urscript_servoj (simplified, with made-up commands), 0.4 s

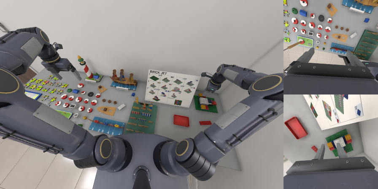R joints 32 36 8 75 -26 62 -77, 502 -465 203, 1 -1 -100, 88 -47 1, 40. L joints 10 12 -16 77 -15 83 -24, 415 454 398, 0 0 -100, 0 -100 0, 110. Torso joints 563. Base. Camera 44 4 805, 56 3 -83, 6 -100 0
right: servoj([0.5517, 0.6360, 0.1373, 1.3108, -0.4546, 1.0735, -1.3382])
right: rq_move(163)
left: servoj([0.1717, 0.2162, -0.2768, 1.3361, -0.2603, 1.4491, -0.4253])
left: rq_move(0)
set_torso([0.563])
set_base([0.000, 0.000, 0.0000])

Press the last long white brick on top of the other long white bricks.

right: servoj([0.3406, 0.5549, 0.0766, 1.5327, -0.4555, 1.0021, -0.8565])
left: servoj([0.1723, 0.2167, -0.2768, 1.3357, -0.2594, 1.4490, -0.4260])
set_base([0.000, 0.000, 0.0002])
